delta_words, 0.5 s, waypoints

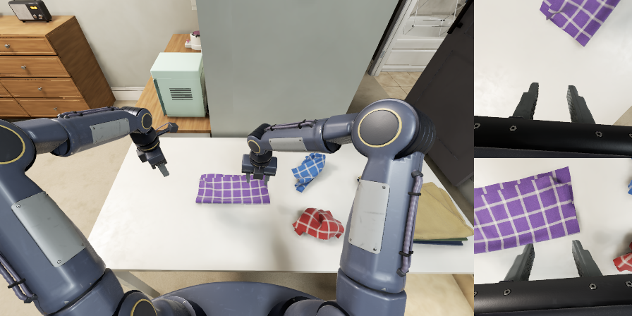R 73 645 456, 1 100 8, 99 0 -12, 53. L -257 597 472, 8 100 4, 49 -1 -87, 40. Base. Head 0 49. Camera 1577, 0 75 66, 100 0 0

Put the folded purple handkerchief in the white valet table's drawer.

R left 73 down 49 away 40 tipaway 1 ccw 6 close 3 L right 0 tipaway 0 B500500500
